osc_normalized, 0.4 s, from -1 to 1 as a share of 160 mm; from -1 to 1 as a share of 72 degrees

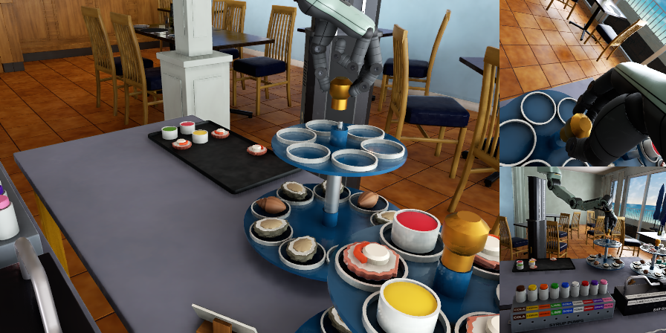R 719 -258 333, -1 0 -100, 41 91 0, 32, tips 20 29 148, 31 80 150, 8 80 150, -14 52 68. Base. Camera 1436 -491 517, -90 9 -43, 10 100 1

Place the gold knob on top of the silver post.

[0.028, 0.026, -0.093, 0.000, -0.004, 0.024, 0.70, 0.000, 0.000, 0.000, 0.000, 0.000, 0.000, 0.000, 0.000, 0.000, 0.000, 0.000, 0.000, 0.000, 0.000, 0.000]
